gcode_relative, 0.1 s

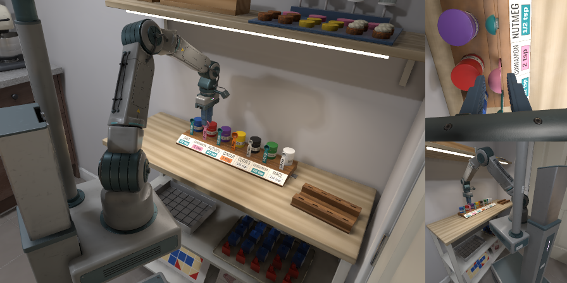R 511 288 962, 1 0 -100, -92 -40 -1, 28. Base. Camera -134 -684 1544, 50 71 -50, 84 -55 6

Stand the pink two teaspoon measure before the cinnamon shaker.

G91 G1 X-6.4 Y-2.9 Z8.9 A0.0 B-0.1 C2.0 S28.4
